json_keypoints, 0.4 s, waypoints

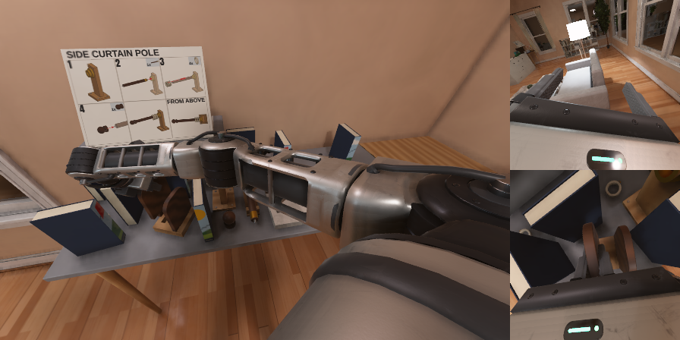R 613 -70 951, 33 -41 -85, -78 -63 0, 14. L 175 622 1144, 55 83 -7, 74 -52 -43, 110. Base. Head -40 40. Camera 105 -55 1355, 58 -50 -64, -65 -76 0
{"right": {"points": [573.5, -20.6, 1052.2, 626.5, -59.6, 950.5, 600.3, -80.7, 950.5]}, "left": {"points": [109.0, 522.5, 1152.2, 222.8, 588.5, 1116.0, 127.0, 656.4, 1171.8]}, "base": [0.0, 0.0, 0.000], "head": [-0.705, 0.700]}

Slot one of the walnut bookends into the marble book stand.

{"right": {"points": [562.5, -35.1, 1179.6, 613.7, -74.3, 1077.9, 599.0, -88.1, 1077.8]}, "left": {"points": [108.8, 522.4, 1152.3, 222.6, 588.4, 1116.1, 126.8, 656.3, 1171.8]}, "base": [-0.2, 0.0, 0.000]}
